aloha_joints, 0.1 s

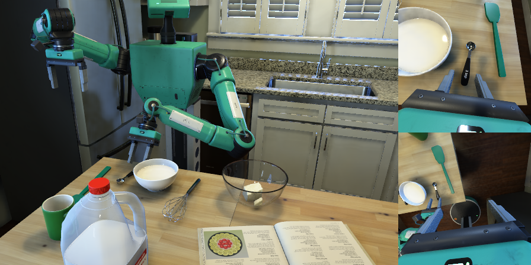R joints 116 22 -97 75 113 -100 54, 646 -102 322, 0 0 -100, 0 -100 0, 110. L joints 48 29 -55 119 29 -99 58, 587 101 42, 57 -5 -82, -8 -100 1, 50. Torso joints 638. Camera 1497 642 591, -88 -29 -38, -32 95 1
[0.831, 0.501, -0.953, 2.080, 0.500, -1.721, 1.007, 0.45, 2.031, 0.390, -1.685, 1.317, 1.965, -1.737, 0.936, 1.00, 0.638]

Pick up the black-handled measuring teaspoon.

[0.831, 0.501, -0.952, 2.080, 0.500, -1.721, 1.007, 0.45, 2.032, 0.391, -1.685, 1.320, 1.966, -1.738, 0.938, 1.00, 0.638]
